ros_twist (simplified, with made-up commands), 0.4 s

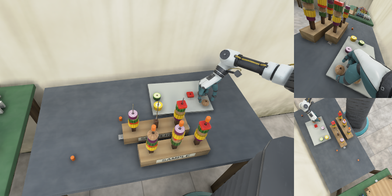R 342 -450 47, -22 27 -94, 77 64 0, 33, tips 15 14 124, 15 80 126, 6 43 74, -10 40 66, -21 39 60. Base. Camera 327 265 791, 29 -58 -76, -87 -48 4

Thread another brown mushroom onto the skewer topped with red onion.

twist: {linear: {x: 0.002, y: 0.002, z: -0.036}, angular: {x: 0.00, y: 0.00, z: 0.00}}
gripper: {position: 0.023}
thumb: {thumb_x: 0.000, thumb_y: 0.017, thumb_z: 0.000}
index: {index_x: 0.001, index_y: -0.018, index_z: 0.000}
middle: {middle_x: 0.000, middle_y: 0.000, middle_z: 0.000}
ring: {ring_x: 0.000, ring_y: 0.000, ring_z: 0.000}
little: {little_x: 0.000, little_y: 0.000, little_z: 0.000}
cmd_vel: {linear: {x: 0.000, y: 0.000}, angular: {z: 0.000}}
